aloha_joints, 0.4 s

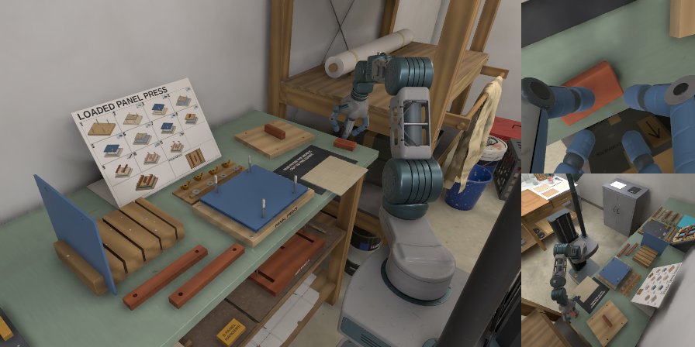R joints 52 -5 28 83 -6 51 21, 528 -488 69, 25 -17 -95, 43 -86 26, 45, tips 0 -30 158, 33 0 157, 0 34 157, -32 0 157. Torso joints 545. Base. Camera -32 687 666, 54 -65 -54, -76 -65 2
[0.911, -0.088, 0.493, 1.454, -0.111, 0.896, 0.360, 0.28, 0.000, -0.030, 0.158, 0.033, 0.000, 0.157, 0.000, 0.034, 0.157, -0.032, 0.000, 0.157, 0.545, 0.000, 0.000, 0.000]

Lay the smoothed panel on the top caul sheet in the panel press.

[0.945, -0.090, 0.307, 1.855, -0.170, 0.344, 0.842, 0.22, 0.000, -0.024, 0.157, 0.025, 0.000, 0.156, 0.000, 0.027, 0.156, -0.024, 0.000, 0.156, 0.545, 0.000, 0.000, 0.000]
